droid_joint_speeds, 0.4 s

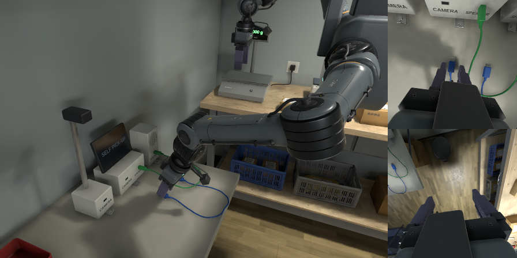R joints 159 3 -134 113 -27 50 -158, 391 -19 348, 0 0 -100, 0 -100 0, 94. L joints 62 78 -84 102 -45 -15 99, 495 453 32, 42 -5 -91, -13 -99 0, 31. Torso joints 511. Base. Camera 169 1040 603, 33 -82 -46, -93 -38 2

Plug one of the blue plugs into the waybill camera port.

[0.00, 0.00, 0.00, 0.00, 0.00, 0.00, 0.00, 0.00, -0.07, -0.04, 0.01, -0.06, 0.06, 0.00, -0.04, 1.00, -0.001, 0.000, 0.000, 0.000]
